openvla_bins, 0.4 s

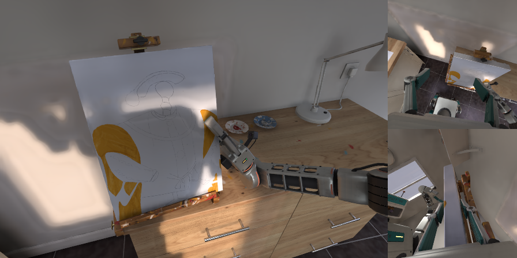R 34 -21 551, -60 -64 -49, -38 -31 87, 48. L -204 -169 248, -18 39 90, 94 -20 27, 122. Camera 602, 0 -80 -60

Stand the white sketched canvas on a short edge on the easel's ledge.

146 121 135 128 128 128 85 128 128 128 128 128 128 216
